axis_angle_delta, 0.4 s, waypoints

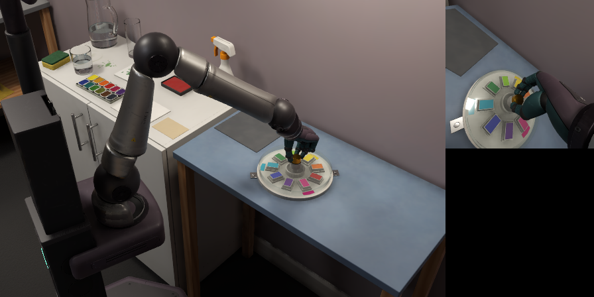R 566 -77 70, -1 -1 -100, 96 28 -2, 20, tips 19 29 124, 24 63 124, 6 66 125, -10 43 56, -22 42 51. Base. Camera -180 -966 1006, 39 68 -62, 87 -50 0

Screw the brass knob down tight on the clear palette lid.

position: 0.1 -0.1 0.1; rotation: 0.02 -0.02 1.00 40.9; gripper: 0.8; thumb: -0.4 1.3 -0.4; index: -0.1 -0.4 -0.1; middle: 0.0 -0.6 -0.3; ring: 0.0 -0.2 0.8; little: 0.1 -0.2 0.6
base: 0.0 0.0 0.0
